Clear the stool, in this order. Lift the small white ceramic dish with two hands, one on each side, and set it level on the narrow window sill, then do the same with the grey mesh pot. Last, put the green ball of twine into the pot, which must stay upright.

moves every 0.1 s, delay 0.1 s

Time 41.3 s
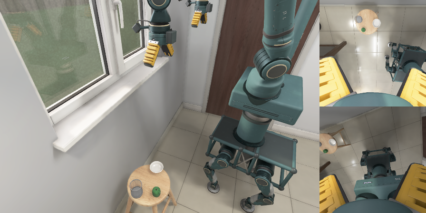C534 R556545517500600500556500583087e639482527 L499553403500600500556500583087e581484401

hold
R500503500 L500503500
R500510500e500509500 L500509500e500509500
R500518500e500518500 L500518500e500518500
R500525500e500524500 L500525500e500524500
R500525500e500523500 L500526500e499523500
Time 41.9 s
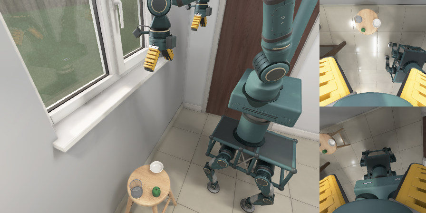C534 R556550517500600500556500583087e638485527 L499558403500600500556500583087e581487401

R500524500e500522500 L500524500e500522500
R500518500e501521500 L500518500e501521500
R500510500e501515500 L500510500e501515500
R500502500
hold
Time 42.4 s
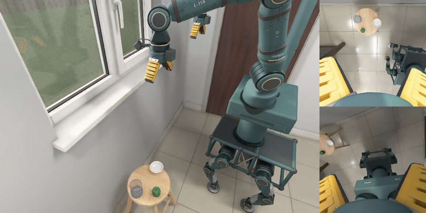C534 R556559517500600500556500583087e639496527 L499568403500600500556500583087e581498401

hold
hold
L498507499500502501500
L497514498499504502497
L495525496499508503500
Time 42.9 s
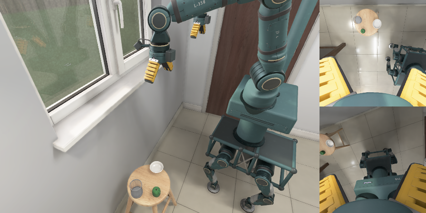C534 R556559517500600500556500583087e639496527 L499569402499600500557501582087e581498401

L494535495498511504494
L493545494498513506500
L492552493498515507500
L492555493498516508497
L492555493497516508494
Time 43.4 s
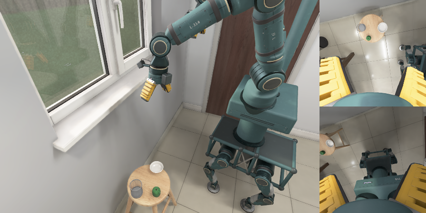C534 R556559517500600500556500583087e639496527 L495590400490599498573509567079e576501401

L494555493497516509500
L496555493498515509497
L497555493498514509500
L498556493498514510497
L500555494498514510500
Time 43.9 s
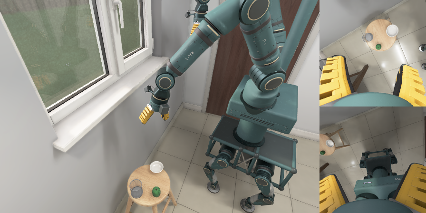C534 R556559517500600500556500583087e639496527 L493618396475597499586523545072e564509398

L502555494498513511497
L503554494498512511500
L505556494498511512500
L508556494498510513500
L510555494497510513497
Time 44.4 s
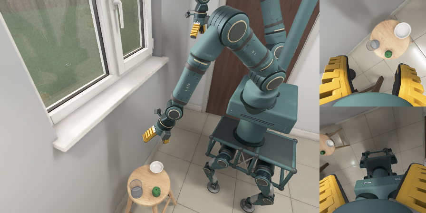C534 R556559517500600500556500583087e639496527 L494647393457590503588542525070e551523394

L512553495497509514500
L515554495497508515500
L518553495497507516500
L521551495497506516500
L523550496497505517500e488568486
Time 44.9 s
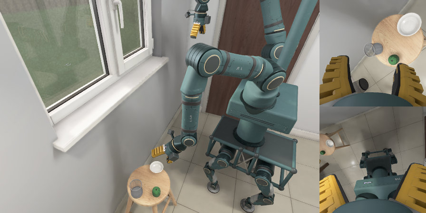C534 R556559517500600500556500583087e639496527 L502674390436577507577563509068e536549393

L525550497497504518500e495575483
L526550497497504518500
L526550498497504518500
L524549497498504517500
L524550497499504517500
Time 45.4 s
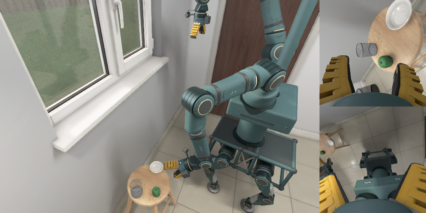C534 R556559517500600500556500583087e639496527 L514700389417554509555584500068e534587386

L523550497499504516500
L522550498499504515500
L518545498499503512500
L515540499499502509500
L508529499499501505500
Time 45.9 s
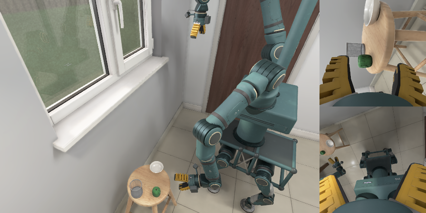C534 R556559517500600500556500583087e639496527 L525725388406532514532595496068e549625384

L504520500
L501509499500500501500
L500503500
hold
hold
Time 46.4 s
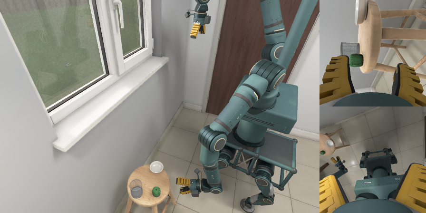C534 R556559517500600500556500583087e639496527 L527732388405528515528596496068e556635386

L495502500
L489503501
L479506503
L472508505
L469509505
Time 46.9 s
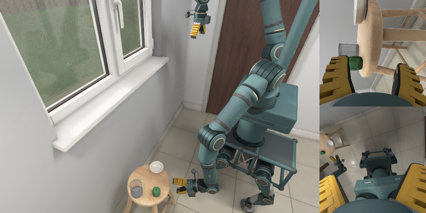C534 R556559517500600500556500583087e639496527 L521733388405528515528596496068e556636387

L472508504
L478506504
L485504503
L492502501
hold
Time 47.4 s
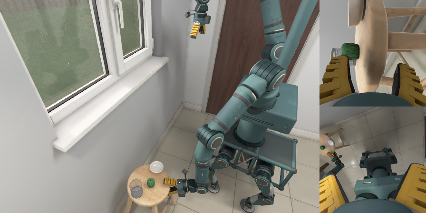C534 R556559517500600500556500583087e639496527 L509737390405528515528596496068e556639392

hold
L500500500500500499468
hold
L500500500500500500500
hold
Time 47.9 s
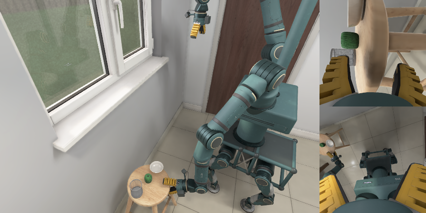C534 R556559517500600500556500583087e639496527 L509737390405529515529596496068e556639392

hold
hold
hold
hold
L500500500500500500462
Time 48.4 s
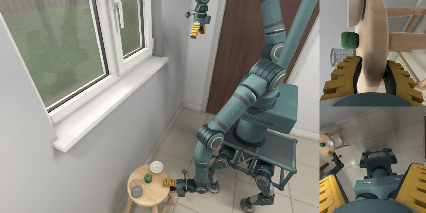C534 R556559517500600500556500583087e639496527 L509737390405529515528596496038e556639392

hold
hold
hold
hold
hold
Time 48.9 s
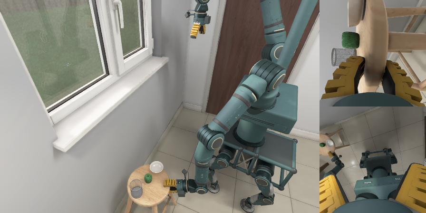C534 R556559517500600500556500583087e639496527 L509737390405527515527596496028e557639392

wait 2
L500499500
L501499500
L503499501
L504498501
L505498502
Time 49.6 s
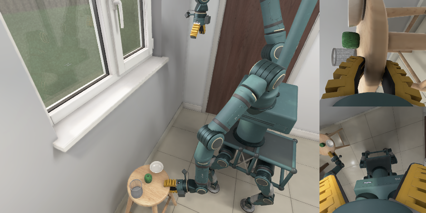C534 R556559517500600500556500583087e639496527 L509737390405527515526596496028e557640392

L506497502
L506497502
L506497501
L506496501
L506496501
